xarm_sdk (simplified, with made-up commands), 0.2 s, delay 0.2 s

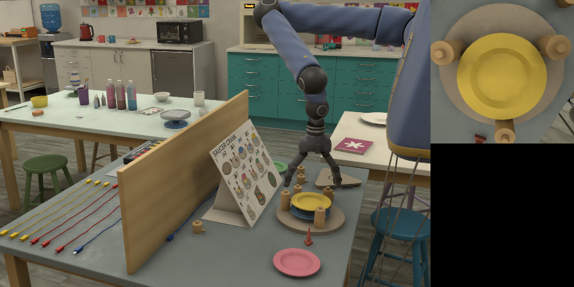R 397 65 145, 0 0 -100, -94 -35 0, 152, tips 0 -89 177, 15 87 178, -15 87 179. Base. Camera 228 1478 786, 33 -88 -34, -94 -34 -2
arm.set_servo_cartesian([396.5, 64.6, 145.1, -180.0, -0.2, -69.5])
arm.set_gripper_position(850)
arm.move_thumb(0.0, -89.1, 176.7)
arm.move_index(15.2, 87.2, 178.4)
arm.move_middle(-15.2, 87.3, 178.6)
base.move(0.0, 0.0, 0.0)

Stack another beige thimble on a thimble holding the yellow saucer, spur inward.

arm.set_servo_cartesian([403.8, 61.1, 151.4, -180.0, -0.1, -68.0])
arm.set_gripper_position(793)
arm.move_thumb(0.0, -80.1, 176.7)
arm.move_index(15.2, 79.2, 178.4)
arm.move_middle(-15.2, 80.3, 178.6)
base.move(0.2, -0.2, 0.0)
